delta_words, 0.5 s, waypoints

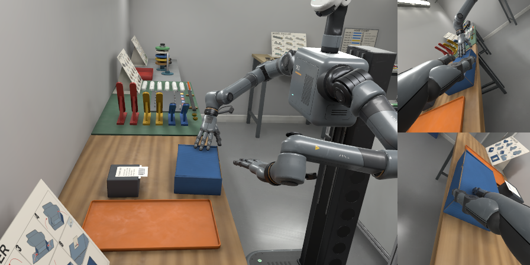R 81 640 1446, -3 100 0, -26 -1 -97, 49, tips 72 87 86, 34 146 92, 6 158 95, -22 148 93. L 213 553 926, -12 95 28, 34 31 -89, 47, tips 72 -87 86, 34 -146 93, 6 -156 98, -22 -147 93. Base. Camera 693, 2 37 93, 100 -5 0

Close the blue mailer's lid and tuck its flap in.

R left 35 down 5 away 43 tipaway 2 ccw 2 tipright 1 close 15t500500500i500500500m500491511r500500500 L left 1 down 1 tipaway 0 close 1i500501500m500499499r500500500 B500500501
